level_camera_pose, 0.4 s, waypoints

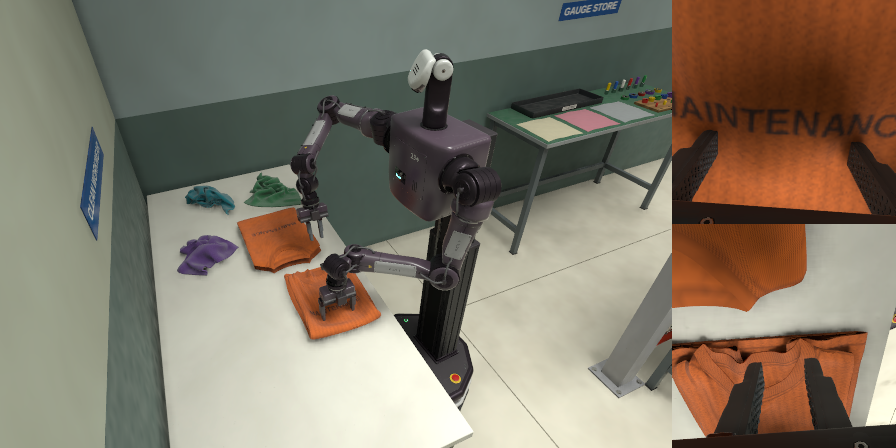R -105 1000 1263, 12 95 -29, 92 0 38, 30. L -25 1099 968, 0 100 0, 92 0 39, 97. Base. Camera 1921, -2 60 80, 100 3 0
R474750566512595471592500538030 L494775492500600500592500539097 B500500500

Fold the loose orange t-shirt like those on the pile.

L493776487500600500594500535097
